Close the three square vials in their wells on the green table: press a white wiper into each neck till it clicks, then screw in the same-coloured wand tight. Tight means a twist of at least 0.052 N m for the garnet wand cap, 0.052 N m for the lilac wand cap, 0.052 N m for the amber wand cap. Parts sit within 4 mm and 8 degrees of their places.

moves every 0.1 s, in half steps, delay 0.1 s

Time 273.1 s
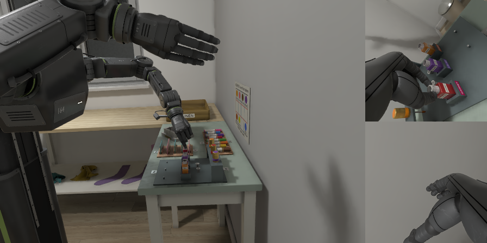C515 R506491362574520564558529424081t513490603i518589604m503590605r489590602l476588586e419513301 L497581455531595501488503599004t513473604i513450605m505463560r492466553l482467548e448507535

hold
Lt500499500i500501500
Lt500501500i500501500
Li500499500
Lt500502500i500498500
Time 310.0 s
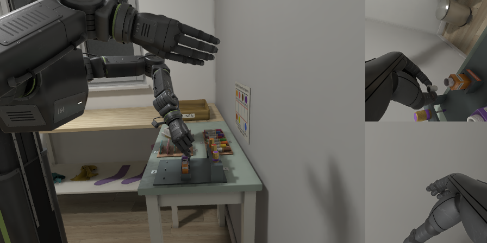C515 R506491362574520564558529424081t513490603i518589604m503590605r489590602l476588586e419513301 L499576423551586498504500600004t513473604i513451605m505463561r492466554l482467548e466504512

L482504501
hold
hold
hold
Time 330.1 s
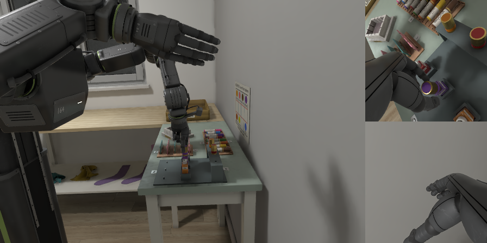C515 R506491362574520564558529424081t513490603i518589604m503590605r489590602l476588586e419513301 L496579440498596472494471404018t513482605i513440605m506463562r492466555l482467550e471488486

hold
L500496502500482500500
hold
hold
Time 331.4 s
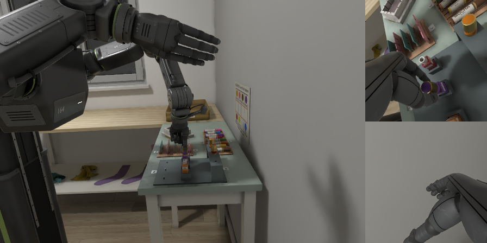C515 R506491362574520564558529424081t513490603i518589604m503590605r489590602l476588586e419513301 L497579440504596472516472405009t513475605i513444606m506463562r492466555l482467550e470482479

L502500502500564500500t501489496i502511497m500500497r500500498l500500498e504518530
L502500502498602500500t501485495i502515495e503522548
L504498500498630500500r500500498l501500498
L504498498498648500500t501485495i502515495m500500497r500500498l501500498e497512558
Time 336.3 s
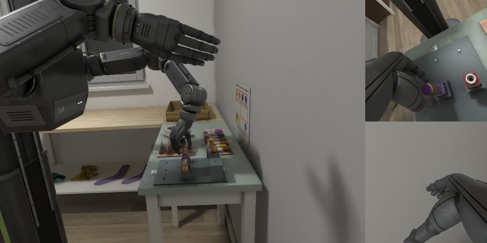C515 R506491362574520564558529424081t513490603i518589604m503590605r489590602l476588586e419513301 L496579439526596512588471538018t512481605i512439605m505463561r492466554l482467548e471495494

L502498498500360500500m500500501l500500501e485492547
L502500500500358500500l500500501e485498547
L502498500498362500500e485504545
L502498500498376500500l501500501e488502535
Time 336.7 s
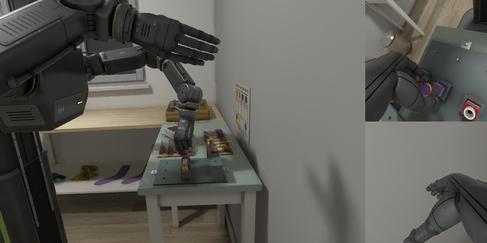C515 R506491362574520564558529424081t513490603i518589604m503590605r489590602l476588586e419513301 L497579439511596527536471588017t512481605i512439605m505463562r492466555l482467549e469493501

L502498500498396500500e490504528
L502498500498430500500
L500498500
hold
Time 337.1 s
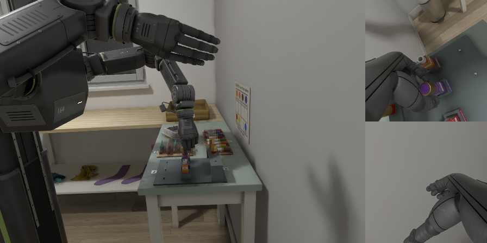C515 R506491362574520564558529424081t513490603i518589604m503590605r489590602l476588586e419513301 L497579439494596528480471594017t512481605i512439605m505463562r492466555l482467550e467493506

hold
hold
hold
Lt500494500i500505500
L498500500500502498500
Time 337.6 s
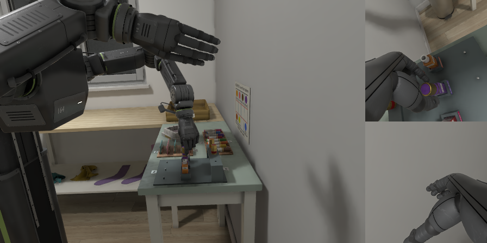C515 R506491362574520564558529424081t513490603i518589604m503590605r489590602l476588586e419513301 L497579439492596527474472592017t512481605i512439605m505463562r492466555l482467550e467493507

Li500505500
L498500502500504500500t500495500i500505500
L498498502500504500500t500497500i500505500
L498498502500508500500t501498499i501503499
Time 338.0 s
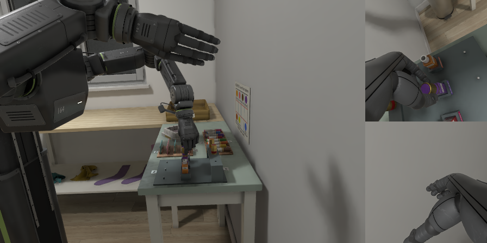C515 R506491362574520564558529424081t513490603i518589604m503590605r489590602l476588586e419513301 L497579439493596527475472592009t512476605i512445606m505463562r492466555l482467550e467493507

L496498502500526500500t501492498i501508498m500500499r500500499l500500499
L496500502500546500500t501486496i502512496m500500497r500500497l500500498
L494500502500564500500t501484495i502514495
L494500502500572500500t501484495i503515495m500500497l500500498
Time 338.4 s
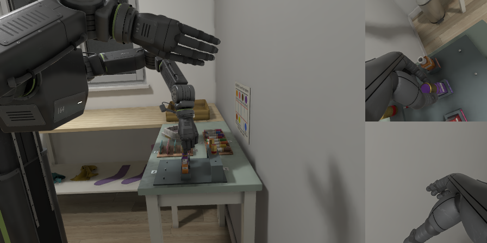C515 R506491362574520564558529424081t513490603i518589604m503590605r489590602l476588586e419513301 L497579439497596529489471595008t513475605i513446605m505463560r492466553l482467548e467495507

L494500502500570500500t500487496i502513496m500500497r500500498l501500498
L496498502498564500500t499492498i501508498r500500498
L496498502500554502500t498493498i501506498m500500497r500500498l500500498
L496500502500544502500t497493498r500500498
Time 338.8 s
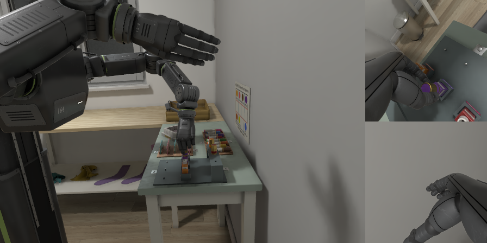C515 R506491362574520564558529424081t513490603i518589604m503590605r489590602l476588586e419513301 L497579439508596527524472593008t515475605i513446605m505463557r492466551l483467546e468500507

L496500502500528500500m500500498
L496500500500516500500i501507499r500499499l500499499
Lt496491497i501508498r500499499
Lt497489497i502510498m500499499l500499499
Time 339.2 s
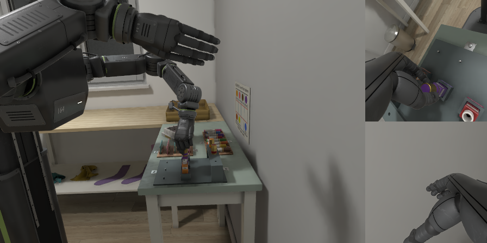C515 R506491362574520564558529424081t513490603i518589604m503590605r489590602l476588586e419513301 L496579439512596526539472588008t515475605i513446605m506463555r492466549l482466545e468502506

Lt497488497i502511497m500499498r499499498l500499499
Lt497487496i502513496
L498498502500514500500t497484495i502515495l500499499
L498500504500540500500r500499499e505506486
L496500504500566500500
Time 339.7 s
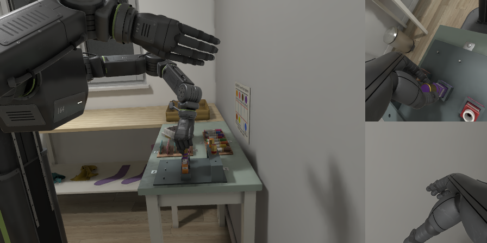C515 R506491362574520564558529424081t513490603i518589604m503590605r489590602l476588586e419513301 L496579439512596525542472586007t515474605i513447605m506462553r491464548l482465543e468503506

L496500504500582500500t496485495
L496500502500574500500
L498500502500550500500
hold
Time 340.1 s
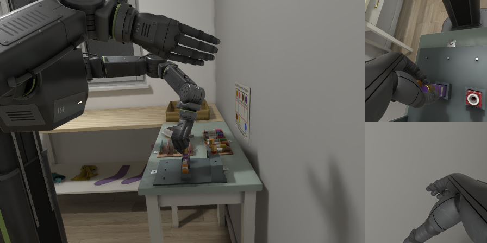C515 R506491362574520564558529424081t513490603i518589604m503590605r489590602l476588586e419513301 L496579439521596519572472564006t515473605i513448605m506462553r491464547l482464543e469505503

hold
hold
Lt494486495
L498500500500504500500
L498500500500522500500e505498486
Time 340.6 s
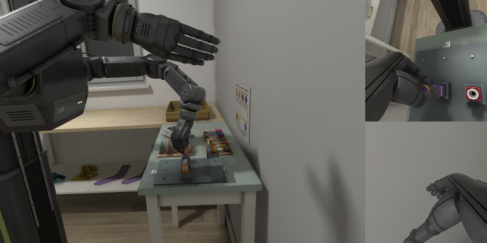C515 R506491362574520564558529424081t513490603i518589604m503590605r489590602l476588586e419513301 L496579439523596517576472558005t516473604i513448605m506462553r491464547l482464543e470505502

L498500500500542500500
L498500502500558500500t493486495e510488470
L498500500500564500500e508482466
L498500498500550500500
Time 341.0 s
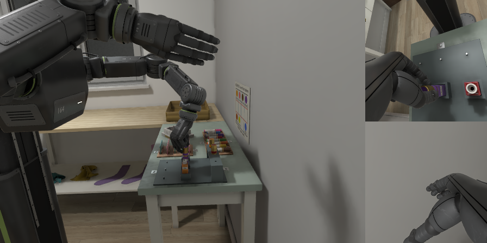C515 R506491363574520564558529424081t513490603i518589604m503590605r489590602l476588586e419513301 L496579440525596513585472545004t516473604i513450604m506462553r491464547l482464543e470505500

hold
hold
hold
hold
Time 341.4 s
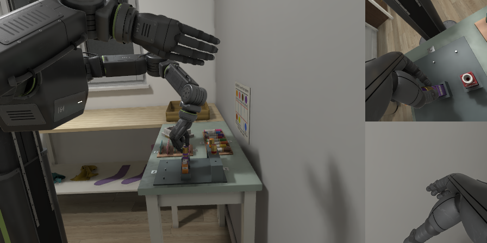C515 R506491363574520564558529424081t513490603i518589604m503590605r489590602l476588586e419513301 L496579440527596507593472526002t516472604i513451604m506462553r491464547l482464543e471503498

hold
L498500498t495494498i501505498
L498500502500498500500t499500500i500500501
L498500504500496500500t500501500i500499500
L498500504500494500500t500502500i500498500
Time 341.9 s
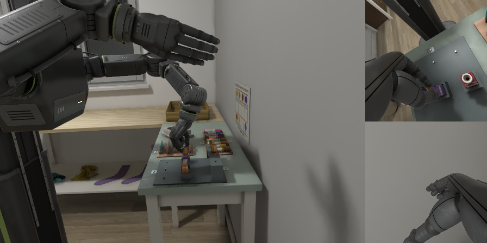C515 R506491362574520564558529424081t513490603i518589604m503590605r489590602l476588586e419513301 L496579440527596507593472525004t517473604i513450605m506462553r491464547l482464543e471503498

L498500504500494498500t499502500i500498500
Lt499503500i500497500
L498498502500496498500t497508500i499493500m500501503r500502502l500502502
L498498502500496500500t497507500i499493500m500502504r500501503l500501502
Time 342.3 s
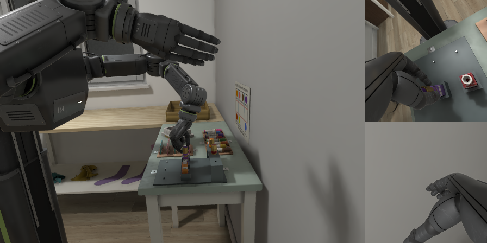C515 R506491362574520564558529424081t513490603i518589604m503590605r489590602l476588586e419513301 L496579440527596508592472528007t517475604i513449605m506462553r491464547l482464543e471503498

L498498500500496500500i499494501m500502506r500502506l501502505
L498498496500494500500t498502500i500496501m500500505l500501502
L500500494m500499505r500500502l500500501
L500500492500494500500r500500502l500500501
